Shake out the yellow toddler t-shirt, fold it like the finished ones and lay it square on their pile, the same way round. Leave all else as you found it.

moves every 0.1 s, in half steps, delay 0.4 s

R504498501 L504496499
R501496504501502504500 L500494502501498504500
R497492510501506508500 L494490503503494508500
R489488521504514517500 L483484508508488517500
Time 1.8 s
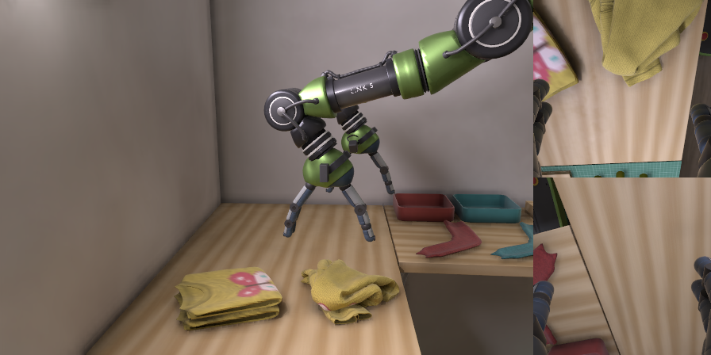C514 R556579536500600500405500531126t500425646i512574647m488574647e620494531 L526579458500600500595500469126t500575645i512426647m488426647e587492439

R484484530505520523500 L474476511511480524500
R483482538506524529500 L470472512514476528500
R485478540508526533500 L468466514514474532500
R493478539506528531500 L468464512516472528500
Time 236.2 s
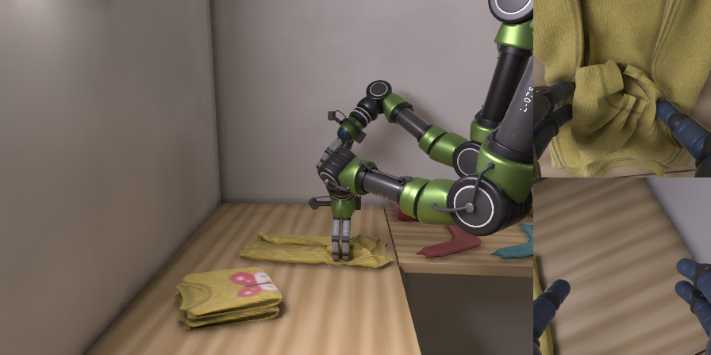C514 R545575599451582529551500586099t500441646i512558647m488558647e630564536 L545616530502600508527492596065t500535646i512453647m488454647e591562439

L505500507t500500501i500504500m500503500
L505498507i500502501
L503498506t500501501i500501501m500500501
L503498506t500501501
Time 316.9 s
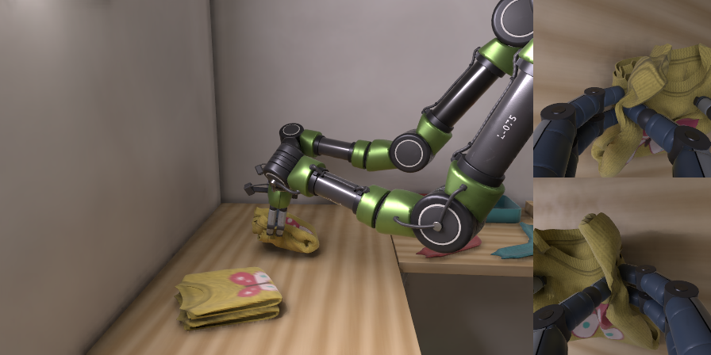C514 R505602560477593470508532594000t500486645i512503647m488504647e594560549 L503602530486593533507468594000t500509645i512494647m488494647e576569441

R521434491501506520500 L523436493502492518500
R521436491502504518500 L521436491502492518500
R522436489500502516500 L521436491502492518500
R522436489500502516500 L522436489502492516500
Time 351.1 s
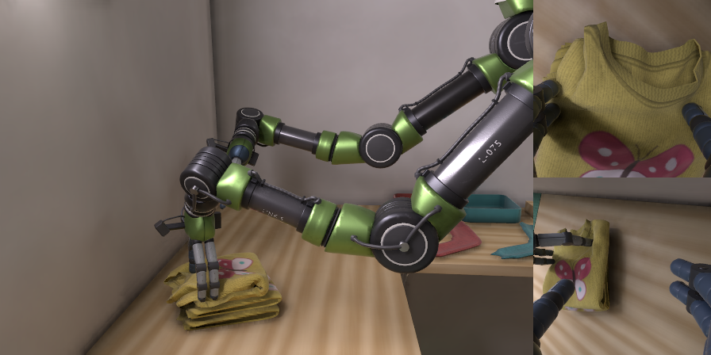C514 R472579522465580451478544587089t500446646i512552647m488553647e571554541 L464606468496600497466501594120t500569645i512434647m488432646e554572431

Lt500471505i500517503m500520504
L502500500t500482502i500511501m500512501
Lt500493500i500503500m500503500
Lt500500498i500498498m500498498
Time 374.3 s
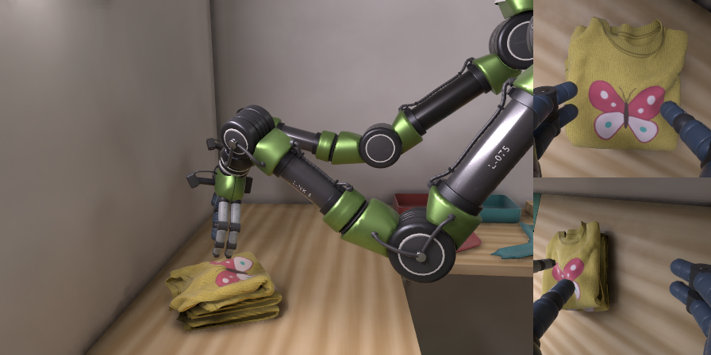C514 R472579522465580451478544587089t500446646i512552647m488553647e571554541 L475588469480598494475501597077t500545645i512451647m488451647e561577432

L504530501504500486500t500501500
L502530500
L502528500
L502526500
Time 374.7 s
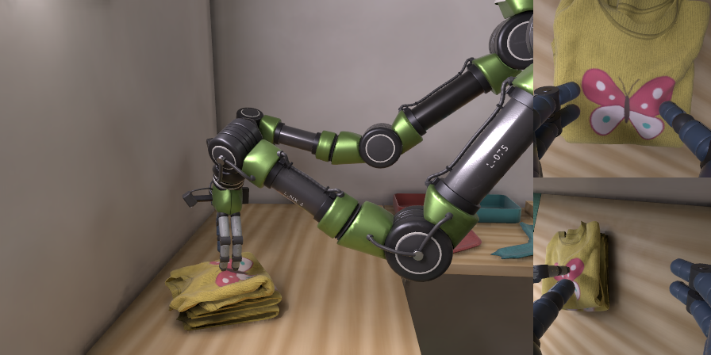C514 R472579522465580451478544587089t500446646i512552647m488553647e571554541 L477595471495600498475501597073t500544645i512454647m488454647e559575431

L502524498
L502522498
L502520500
L502518500
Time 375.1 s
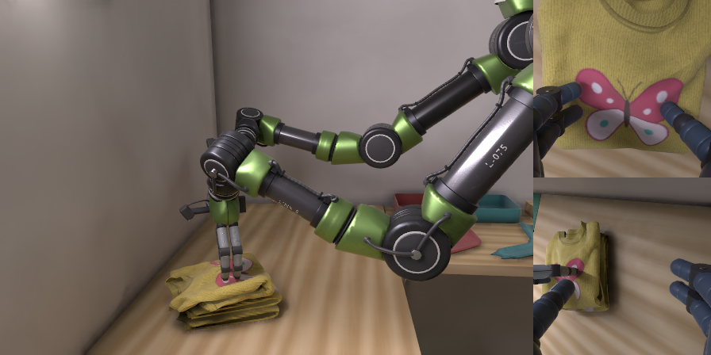C514 R472579522465580451478544587089t500446646i512552647m488553647e571554541 L477600471500600499475501597072t500545645i512455647m488456647e559575431

L502514500
hold
hold
L502502500
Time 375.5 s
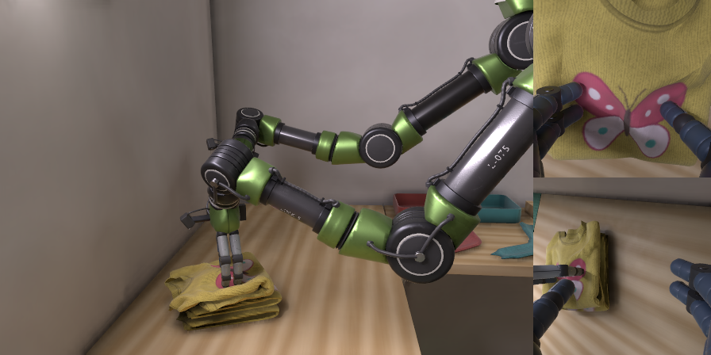C514 R472579522465580451478544587089t500446646i512552647m488553647e571554541 L478603471500600499475501597072t500545645i512455647m488456647e560576431

Li500501500
hold
Lt500501501
hold
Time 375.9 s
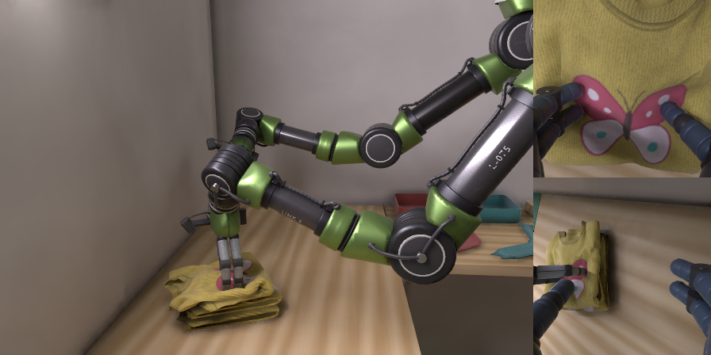C514 R472579522465580451478544587089t500446646i512552647m488553647e571554541 L478605471500600499475501597072t500545645i512455647m488456647e561577431

Lt500504500
Lt500515500
hold
hold
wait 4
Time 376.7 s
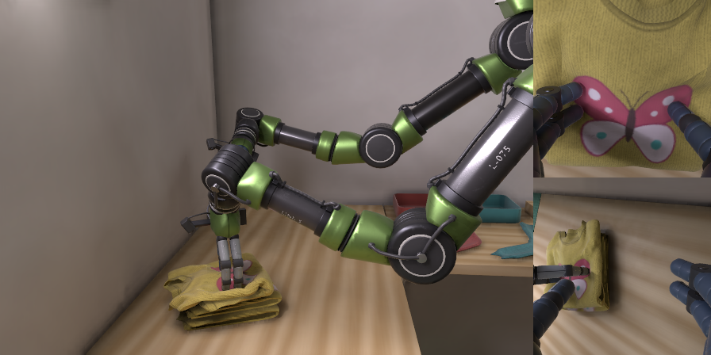C514 R472579522465580451478544587089t500446646i512552647m488553647e571554541 L478605471500600499475501597083t500555646i512456647m488456647e561577431

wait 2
L504500501500502500500
L506500501500504500500
L508500501500506500500
L508500503500508500500
L510500503500508500500
L510500503500508500500
hold
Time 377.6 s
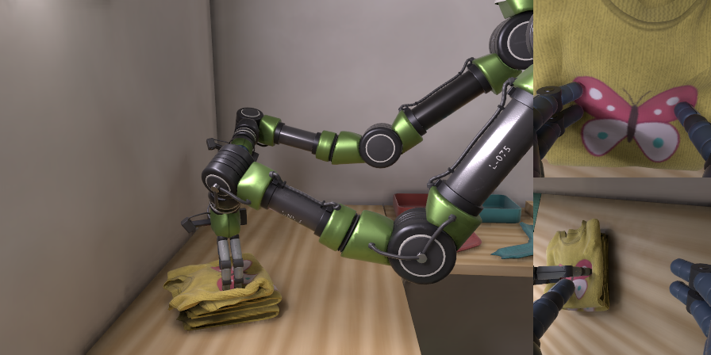C514 R472579522465580451478544587089t500446646i512552647m488553647e571554541 L478605471500600499476501597086t500559646i512456647m488456647e561577431

hold
hold
hold
L502498500
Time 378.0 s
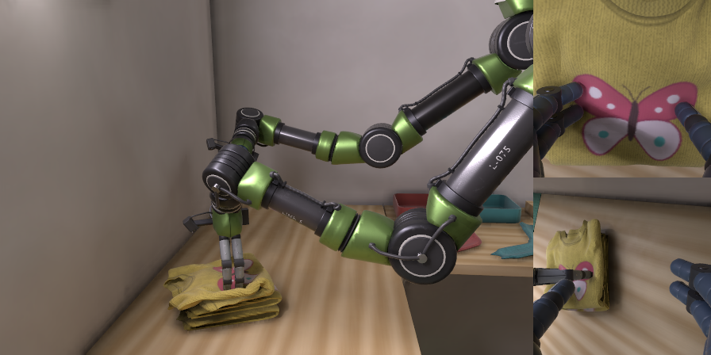C514 R472579522465580451478544587089t500446646i512552647m488553647e571554541 L479605471500600499480501598087t500560646i512456647m488456647e561577431

L502494500
L502486500
L502480500
L502474500
L502468500
L502464498
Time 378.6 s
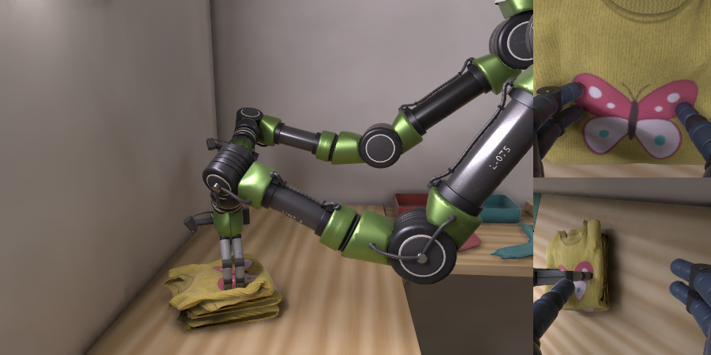C514 R472579522465580451478544587089t500446646i512552647m488553647e571554541 L479605471500600499481501598087t500560646i512456647m488456647e561577431

L502462498
L500458498499498510500
L501456496495498520500
L501452492494496527500
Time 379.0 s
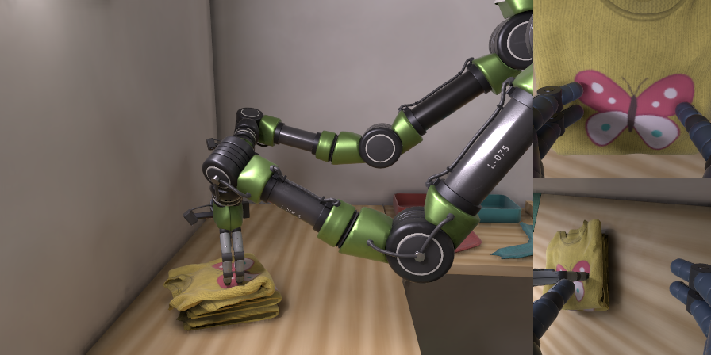C514 R472579522465580451478544587089t500446646i512552647m488553647e571554541 L479601471500600499481501598087t500560646i512456647m488456647e560576431

L498448488494496531500
L494444481494496533500
L491440477493496535500
L488436472493496537500
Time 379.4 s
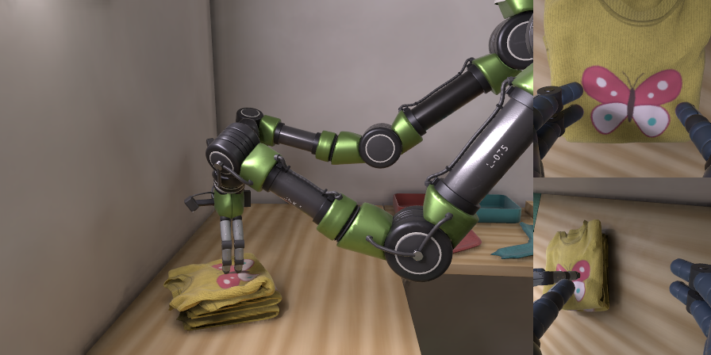C514 R472579522465580451478544587089t500446646i512552647m488553647e571554541 L479595471494600498480501598087t500560646i512456647m488456647e560576431

L486434468493494535500
L488442470494496531500
L489450474495496524500
L494468485496498516500
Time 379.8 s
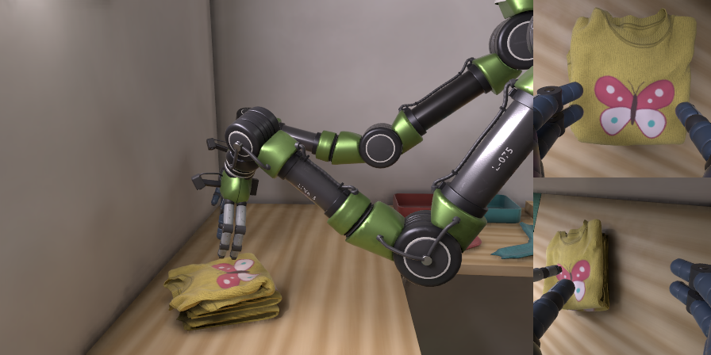C514 R472579522465580451478544587089t500446646i512552647m488553647e571554541 L477585468474596494478501598087t500560646i512456647m488456647e564578431

L497482492
hold
hold
hold
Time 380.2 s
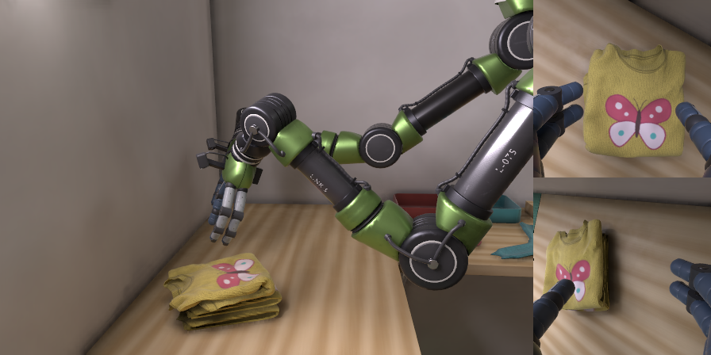C514 R472579522465580451478544587089t500446646i512552647m488553647e571554541 L474577463460591490476500597087t500560646i512456647m488456647e566579430

R498502488502502500500t500504500i500496500m500497500 L499504494502500500500t500497500i500504500m500504500
R494506473504502501500t500511500i500489500m500489500 L497508490502500498500t500489500i500512500m500512500
R486514454508504501500t500511500i500489500 L492518481504500497500i500512500m500512500
R478518437510506501500t500511500i500488500m500489500 L489524476506500497500t500489500i500512500m500512500
R475522428512508502500t500512500i500488500m500489500 L488528472509500495500t500489500i500505500m500505500
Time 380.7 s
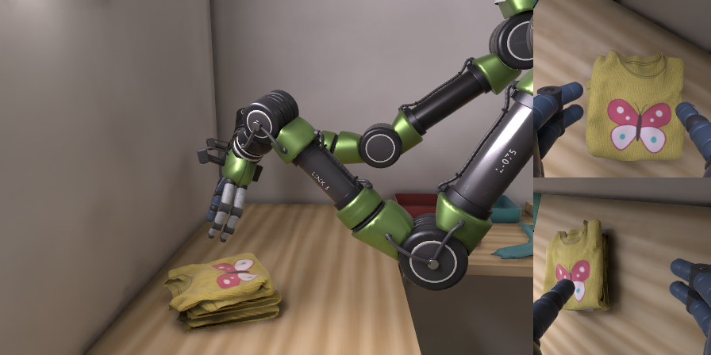C514 R472579522465580451478544587089t500446646i512552647m488553647e571554541 L474576463459591489475500597087t500560646i512456647m488456647e566579430

R474522426512508502500t500512500i500488500m500488500 L486528470509500495500t500489500i500505500m500505500
R475524430512508502500t500512500i500488500m500488500 L488528472509500495500t500489500i500505500m500505500
R477524432512508500500t500503499i500497499m500497499 L488528472509502495500t500489500
R476524434512508500500t500513497i500489498m500490498 L487528474509502495500t500488500
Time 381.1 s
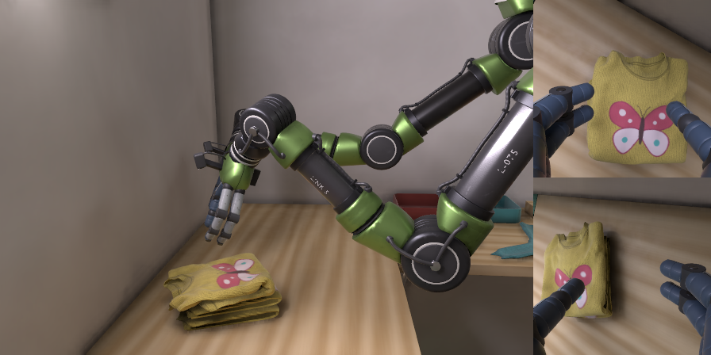C514 R470581516464581454479541589068t500457646i512542647m488543647e570555538 L473578461460591491476499597065t500550646i512467647m488467647e566580429

R478522439512508502500t500503499i500498499m500497499 L487528474509500495500t500496499i500504499m500504499
R480522441512508502500t500513497i500490498m500489498 L489528476509500495500t500488496i500510497m500510497
R481522445512508502500t500498501i500501501m500499501 L489526478509500495500t500497500i500501500m500501500
R482522451512510502500t500505500i500496500m500496500 L490526481509500495500t500490498i500505499m500505499
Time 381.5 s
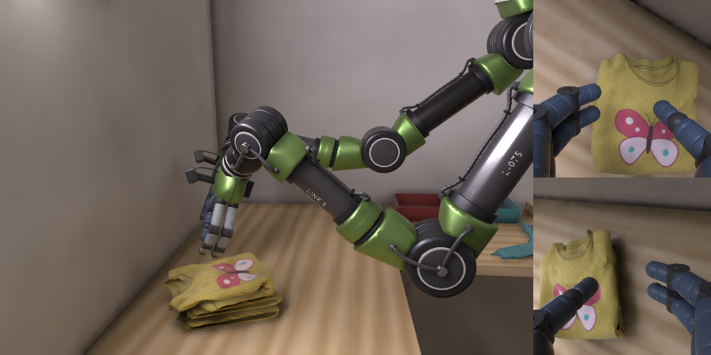C514 R465585505462584461483535592043t500469646i512529647m488531647e569555531 L471583457463593496476495597047t500537646i512473647m488473647e566580426

R484522455512510502500t500495502i500503501m500503501 L490526483509500495500t500501502i500494502m500495502
R485524462512508502500i500502501 L490526485509500495500m500496501
R488522466512508502500 L492524487509500495500i500495501m500495501
R490522472514508502500 L491524489509502495500
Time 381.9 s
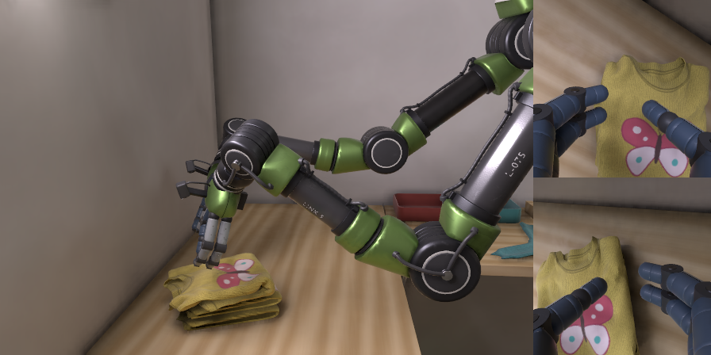C514 R462589496460586468487529595028t500478643i512523645m488523645e568554525 L469588453466594500476491597029t500526644i512480645m488479645e566580423

R493522479512508502500t500499500 L493524491508502497500t500501500
R494522485510506501500 L495524493506502497500
R495522491508506501500 L495524495504500499500
R495522495 L496524497
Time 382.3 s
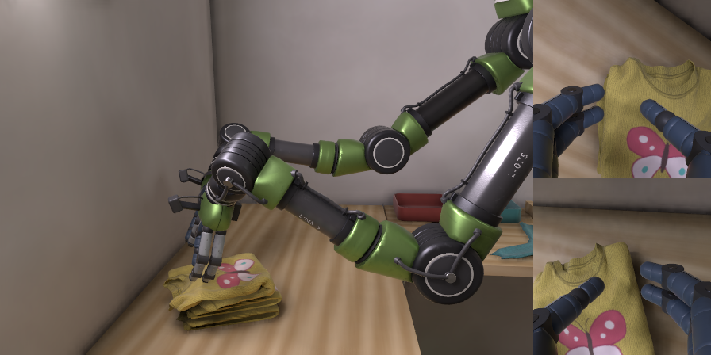C514 R459593489458588476491523597034t500474645i512525647m488525646e567553521 L467592450468595505475487596034t500526646i512475647m488475647e566580421

R497522496 L496524497
R496520497 L496522497
R496520497 L496522497
R496520499 L496520497
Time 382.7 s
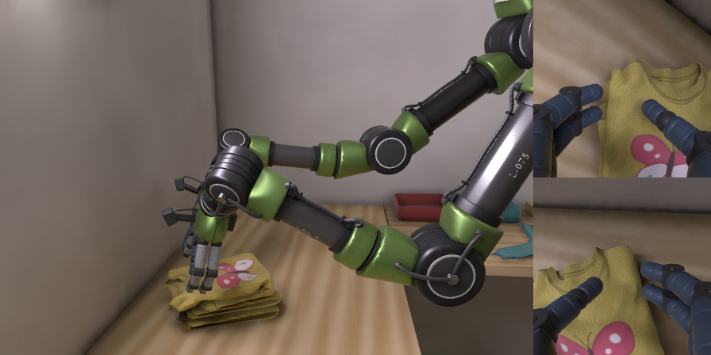C514 R457597486457589483495517598035t500473645i512526647m488526646e567553518 L465596449470595509476484596036t500527646i512474647m488474647e566580420

R498522500 L496522499
R498522500 L496522499
R498520500 L496520499
R498520500 L496520499
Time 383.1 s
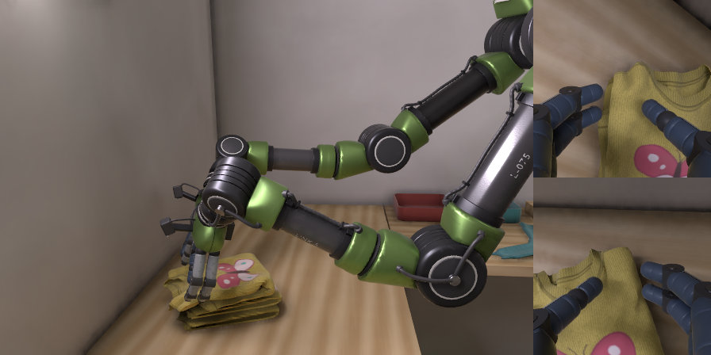C514 R456601486457589484496516599035t500473645i512526647m488526646e566551517 L464600448470595509476483596036t500527646i512474647m488474647e566581420

R498520502 L498520500
R500516502 L498516502
R500512502 L500512502
hold
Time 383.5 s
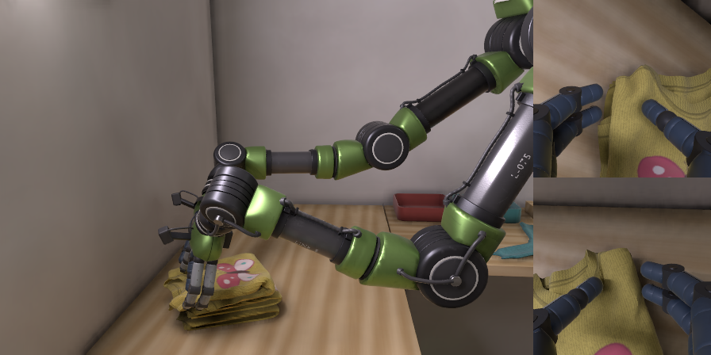C514 R455604486457589484496516599035t500473645i512526647m488526646e565550517 L463604448470595509476483596036t500527646i512474647m488474647e566581420

R502502500 L502502502
hold
hold
hold
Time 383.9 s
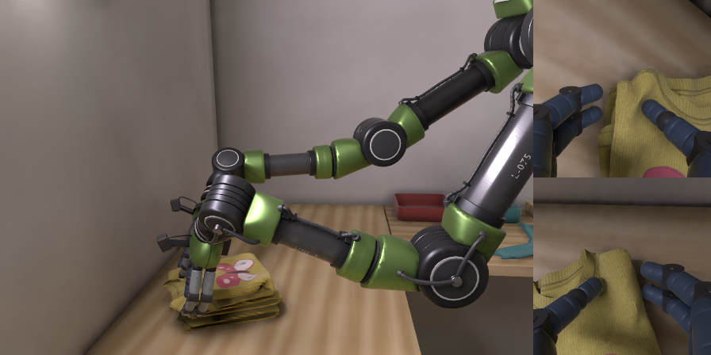C514 R454607486457589484496515599035t500473645i512526647m488526646e563548517 L463607448470595509476483596036t500527646i512474647m488474647e567581420

hold
hold
L502498502
Rt500499501
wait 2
R504500501t500505500i500495500m500496500 L502500502t500495500i500505500m500505500
Rt500506500 L501500504
R504500499t500506500i500495500 L501500506t500495500i500505500m500505500
R504500499t500506500i500494500m500496501 L501500506t500495500i500505500m500505500
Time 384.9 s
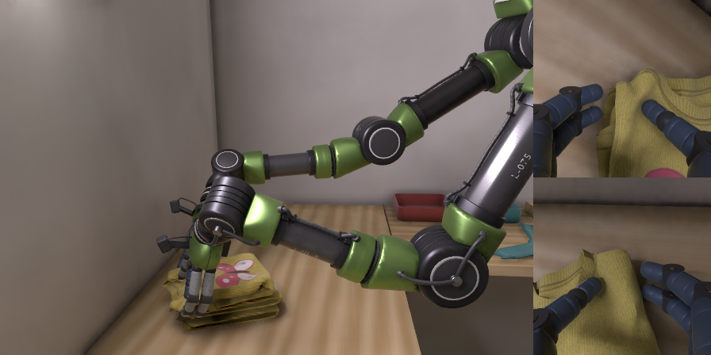C514 R454608485457589484496516599036t500473646i512526647m488526646e563547517 L462607448470595509476483596036t500527646i512474647m488474647e567581420

R504502499t500507499i500495500m500496500 L501500506t500494500i500505500m500505500
R504502499t500507499i500494500m500501500 Lt500494500i500505500m500505500
R504502497t500507499i500494499 L501502504t500494500i500505500m500505500
Rt500502500i500494500 L501502504t500493500i500505500m500505500
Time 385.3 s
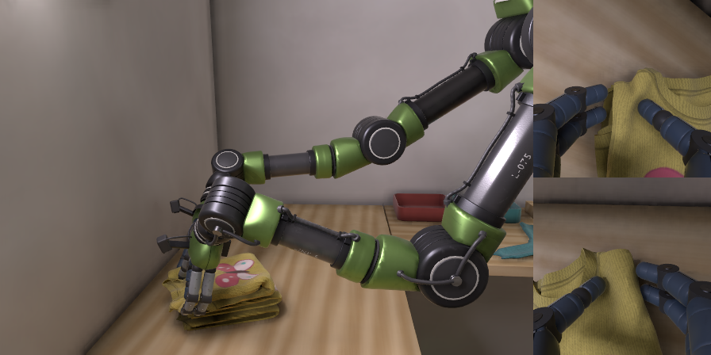C514 R454608485457589484496516599028t500476646i512521647m488523646e563547517 L462608449470595509476483596027t500523646i512479647m488479647e566581420

R503502496i500495500m500499500 L501502506500500498500t500493499i500505500m500502500
Ri500495500m500499499 Lt500498499i500505500m500501499
R503502496i500495500m500499500 L501504506t500500499i500506500m500501499
Ri500495500 L501504506500500500500i500506500
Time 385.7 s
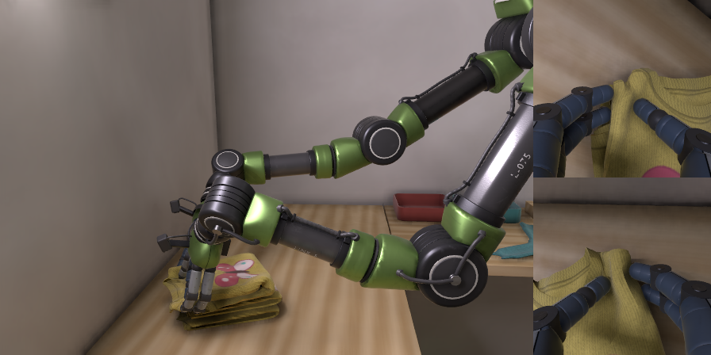C514 R454608485457589484496516599021t500481646i512514647m488524647e563547516 L462607449470595509476483596018t500519646i512484647m488483647e566581420

R504502497i500495500m500499500 L501502506i500506500
Rt500499500i500495500 Li500506500m500502500
Ri500494500 Li500506499
Ri500494500 Li500506499m500502499
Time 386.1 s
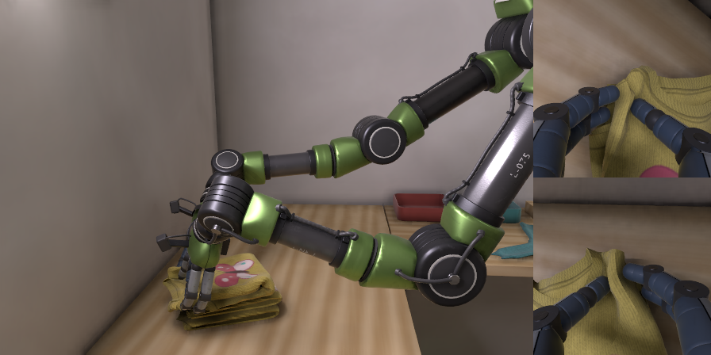C514 R454608484457589484496516599018t500482646i512509647m488526647e563546516 L462607450471595509476483595014t500517646i512490647m488482647e566580420

Rt500507498i500496498m500494499 Lt500494498i500505498m500506498
Li500503498m500507498
Rt500508497i500497497m500493498
Rt500507498m500492498
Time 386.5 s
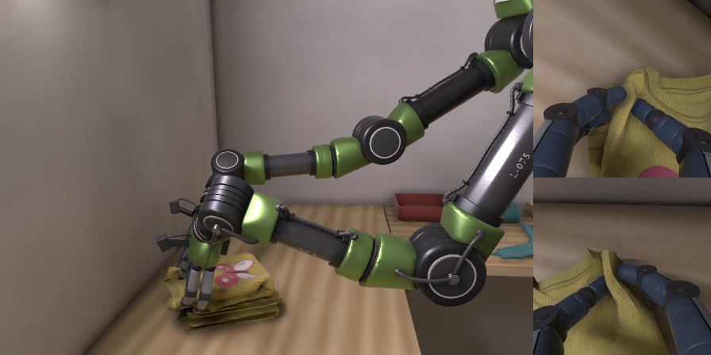C514 R454608484457589484496515599016t500482646i512504647m488527647e563547516 L462607450471595509476483595011t500516645i512496647m488481647e566580420

Rt500507498i500495498m500491498
Rt500507497i500495497
Rt500508497i500494497m500491498
Rt500509497i500493497m500490498
Rt500509497
Rt500510496i500492496m500489497
Rt500510496i500491496m500488497
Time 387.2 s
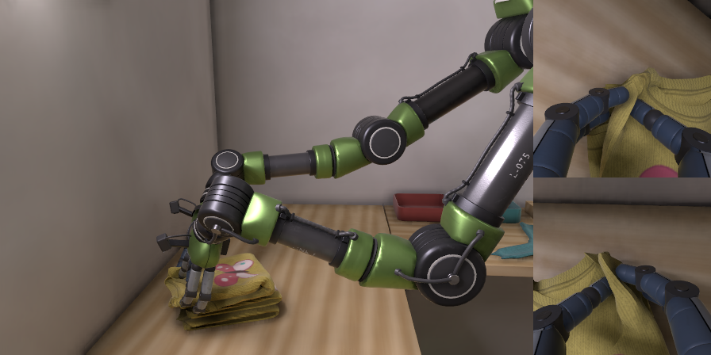C514 R454608484457589484496515599011t500486644i512503646m488526647e563547516 L462608450471595509476483596008t500514645i512498646m488481647e566580420

Rt500511495i500490495
Rt500512495m500487496
Ri500489495
Rt500513494i500488494m500486496
Rt500511496i500490496m500488497
Rt500507498i500493497m500492498
Rt500502500i500497499m500495499
Lm500501499
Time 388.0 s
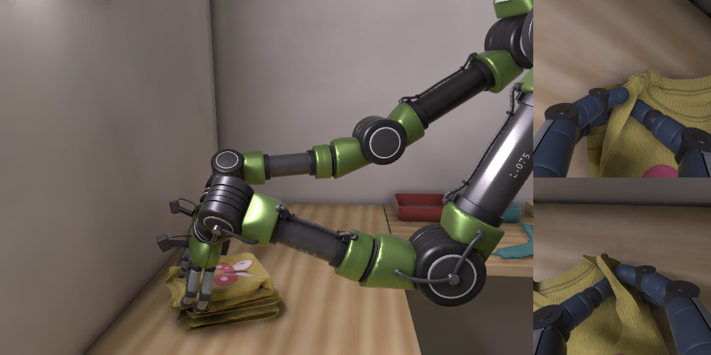C514 R454608484457589484496515599009t500488644i512503646m488524646e563547516 L462608450471595509476483596007t500514645i512498646m488482647e566580420

Rm500495499 Lm500488500
Lm500487500
Lm500486500
Lm500495500
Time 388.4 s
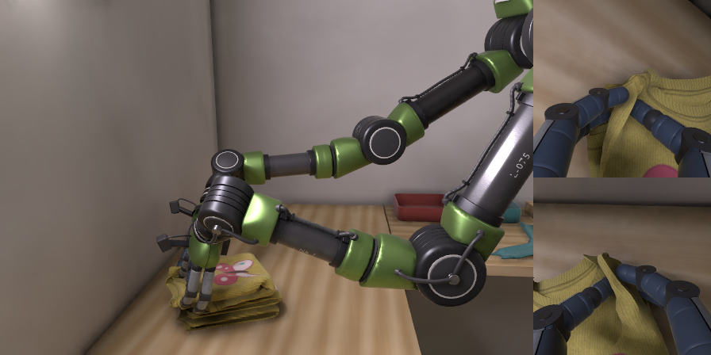C514 R454608484457589484496515599010t500487644i512503646m488525647e563547516 L462608450471595509476483596007t500514644i512498646m488481647e566580420

Lm500502500
Lm500505500
Lm500505500
hold
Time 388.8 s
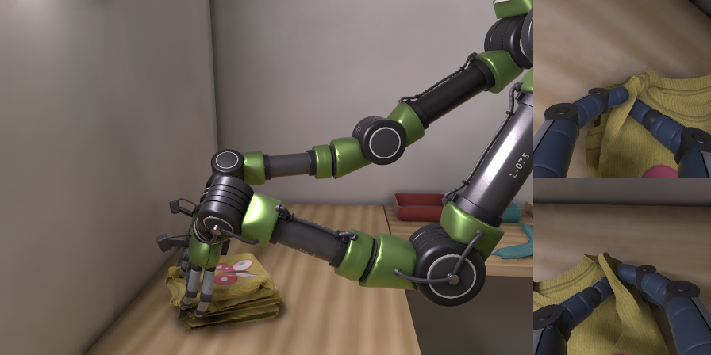C514 R454608484457589484496516599010t500487645i512503646m488525647e563547516 L462608451471595510476483595013t500513644i512497646m488469647e566580420

hold
Ri500496498m500508500
Rm500514499
Rm500515499
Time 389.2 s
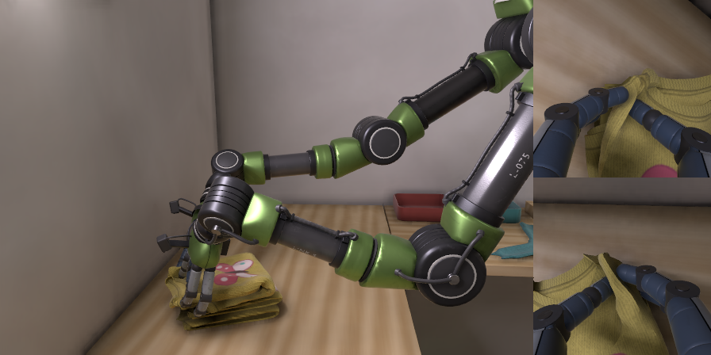C514 R454608484457589484496516599010t500487645i512503646m488524647e563547516 L462608451471595510476483595011t500513644i512497646m488473647e566581420

Rm500509499
Rm500499500
hold
Rm500495500
hold
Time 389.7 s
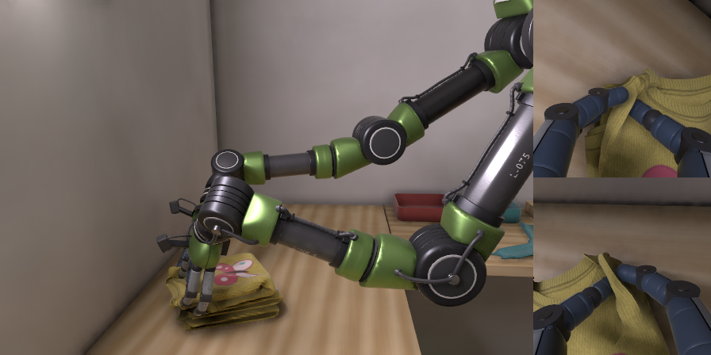C514 R454608484457589484496516599015t500487645i512504646m488535646e563547516 L462608450471595510476483595011t500513644i512497646m488474647e566581420

Rm500498500
hold
hold
R506496503 L502494500
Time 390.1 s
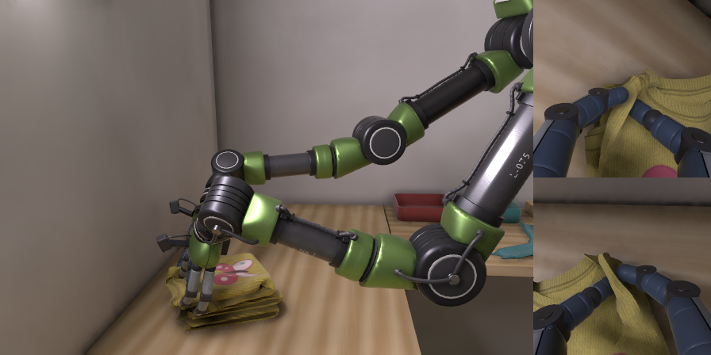C514 R454608484457589484496516599015t500487645i512504646m488534646e563547516 L462608450471595510476483595010t500513644i512497646m488474647e566580420

R508490503 L504488501
R509484505 L506482501
R509478505 L508478501
R509476505 L508474501
R508476503 L508476501
R506482503 L506482501
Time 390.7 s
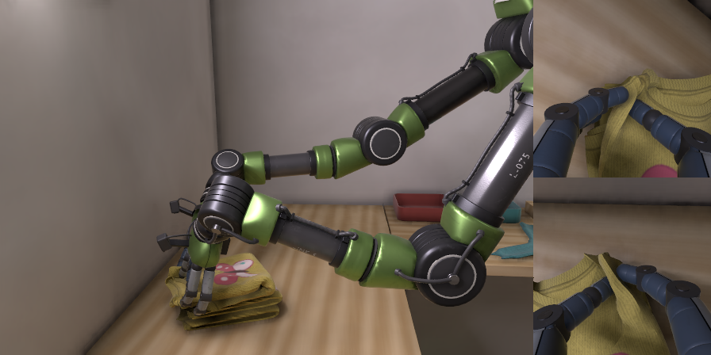C514 R454607484457589484496516599014t500487645i512504646m488533646e563547516 L462607450471595510476483595011t500513644i512497646m488474647e566580420

hold
hold
hold
hold
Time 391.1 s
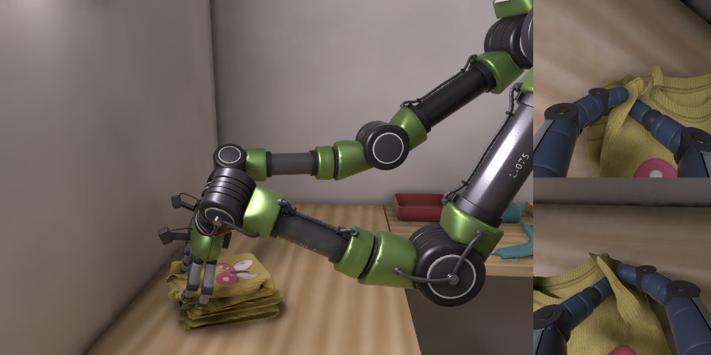C514 R455605484457589484496516599014t500487645i512503646m488533646e565550516 L463604450471595510476483595010t500513644i512497646m488474647e566580420

hold
R506488501498500502500 L506488503499500504500
R510476503497500504500 L510476503499500506500
R515462506495500507500 L518462504498498512500
R523450507493502509500 L524450505500496516500
R527444508492502511500 L529444506500496518500
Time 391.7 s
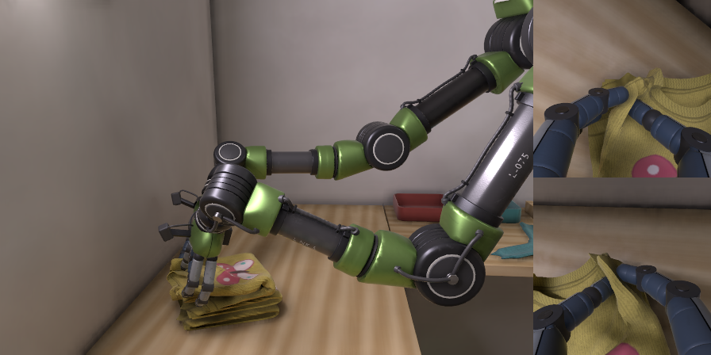C514 R455603484457589484496516599014t500487645i512503646m488533646e565550516 L463603450471595510476483595010t500513644i512497646m488474647e566580420

R531442508492502511500 L531442506499496520500
R533444508492502511500 L533444506499496520500
R535446509492502511500 L535448509497496520500
R539446511494502511500 L539448511498496518500
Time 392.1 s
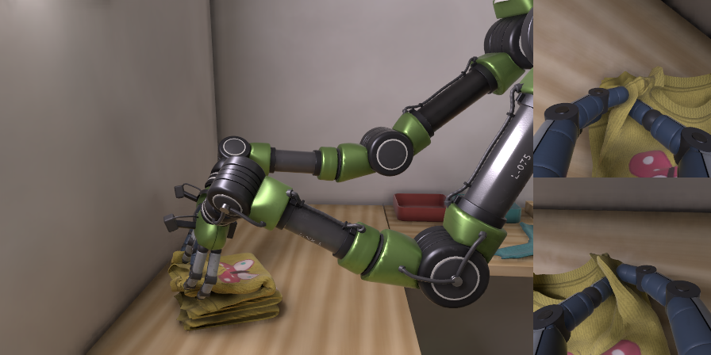C514 R457598485454587482496518598014t500487645i512503646m488533646e570556517 L465597451465593509476482595010t500513644i512497646m488474647e570582421

R541448512497502510500 L543448512496496518500
R545450512499502510500 L547450512496496518500
R549452513499502510500 L551452513496498518500
R553456513499502510500 L553458513496498516500
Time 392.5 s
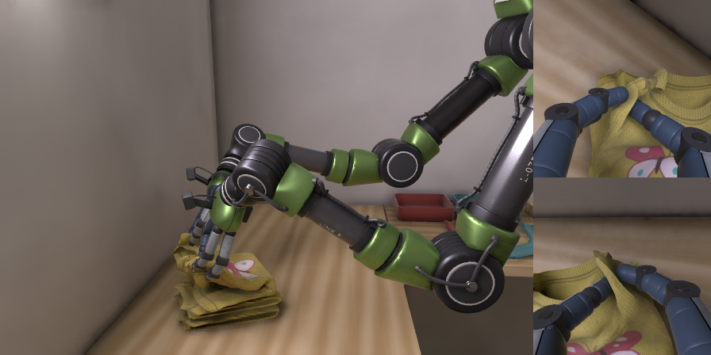C514 R461590486449584480496521598014t500487645i512503646m488533646e574561518 L469590452456589508476480595010t500513644i512497646m488474647e574584421

R555462513501502510500 L555462513496496516500
R557468514501502510500 L556470516496496514500
R557476514501502508500 L558476516496496514500
R559482514499502508500 L558482516498498514500
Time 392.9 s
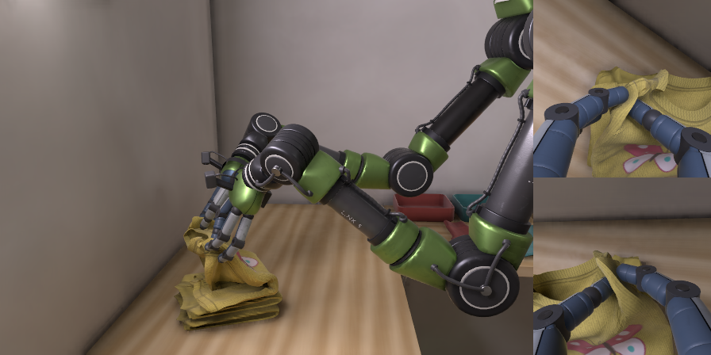C514 R468581488444580479496523597014t500487645i512503646m488533646e582569519 L477581454446584504476480595010t500513644i512497646m488474647e582587421

R559484514499502506500 L561486514498498512500
R561486514499502506500 L561488514499498510500
R563488514499502506500 L563490514497498510500
R564492517 L565492515497498510500
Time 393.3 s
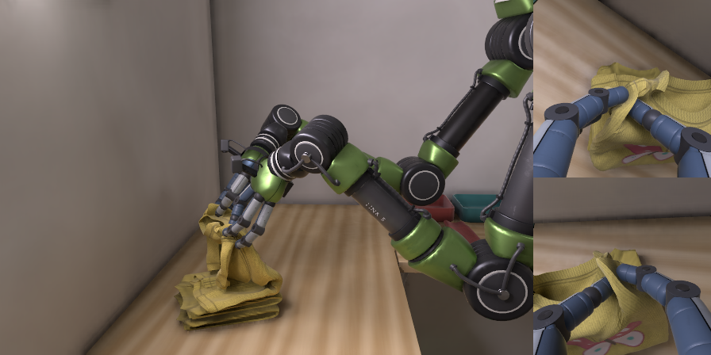C514 R476577490440577480496522597014t500487645i512503646m488533646e588573520 L484577456441580502476480595010t500513644i512497646m488474647e588588421

R564494517499500506500 L564492517497498510500
R557494514 L558494516499498510500
R547496510501500504500 L547496512
R531496506 L531498506
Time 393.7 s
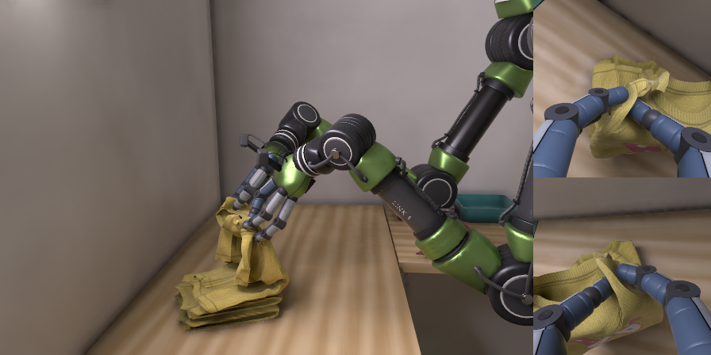C514 R485574492437575480496523597014t500487645i512503646m488533646e595578521 L493575458436577500476479595010t500513644i512497646m488474647e597590420

L516498502500500502500
L508500501
hold
R502500500
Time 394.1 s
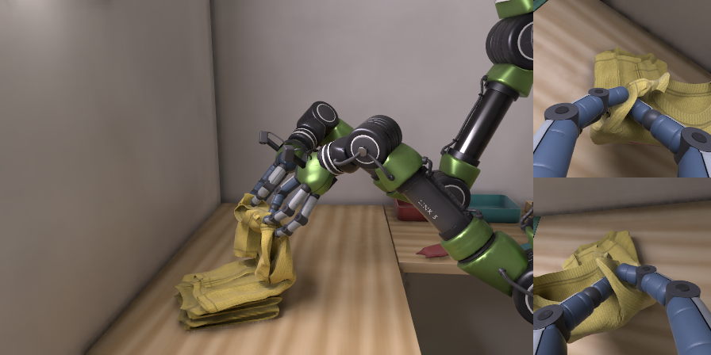C514 R494574494434573480496522597014t500487645i512503646m488533646e604582522 L503574461432573499476479595010t500513644i512497646m488474647e607590417

hold
hold
R492500497 L492500497500500498500
R481502493501500496500 L481502493501500494500
